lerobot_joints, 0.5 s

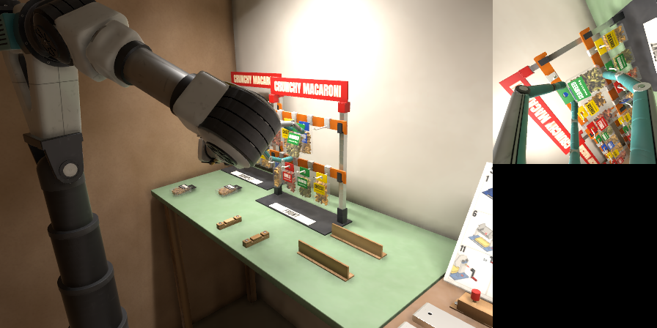R joints 22 66 -67 127 -33 -68 -18, 570 -300 302, 94 -16 -30, 0 88 -47, 72, tips 0 -27 199, 61 36 200, -25 14 200. Torso joints 529. Base. Camera -272 -926 572, 67 67 -32, 69 -72 -6
{"j1.pos": 21.7, "j2.pos": 66.3, "j3.pos": -67.3, "j4.pos": 127.0, "j5.pos": -33.0, "j6.pos": -68.4, "j7.pos": -18.3, "grip.pos": 41, "thumb_x.pos": 0.0, "thumb_y.pos": -27.1, "thumb_z.pos": 199.4, "index_x.pos": 61.4, "index_y.pos": 35.7, "index_z.pos": 200.0, "middle_x.pos": -25.0, "middle_y.pos": 13.8, "middle_z.pos": 199.6, "t1.pos": 529.2, "forward.pos": 0.0, "left.pos": 0.0, "turn_left.pos": 0.0}

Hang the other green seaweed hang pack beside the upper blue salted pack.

{"j1.pos": 20.9, "j2.pos": 67.6, "j3.pos": -66.6, "j4.pos": 124.9, "j5.pos": -35.7, "j6.pos": -66.8, "j7.pos": -15.5, "grip.pos": 32, "thumb_x.pos": 0.0, "thumb_y.pos": -21.8, "thumb_z.pos": 198.3, "index_x.pos": 52.7, "index_y.pos": 30.3, "index_z.pos": 201.0, "middle_x.pos": -18.6, "middle_y.pos": 10.5, "middle_z.pos": 198.1, "t1.pos": 529.3, "forward.pos": 0.1, "left.pos": -0.1, "turn_left.pos": 0.0}
